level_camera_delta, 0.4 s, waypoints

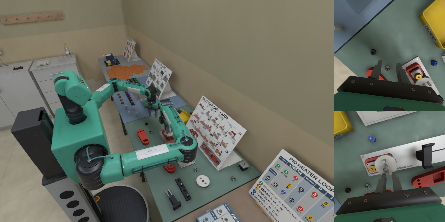R -35 816 921, 0 100 0, 36 1 -93, 18. L -139 803 1080, 0 100 0, 93 0 -36, 41. Base. Camera 1713, -3 58 81, 100 4 0

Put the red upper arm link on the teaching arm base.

R496490456500533500540 L484529447500499500500 B500500500
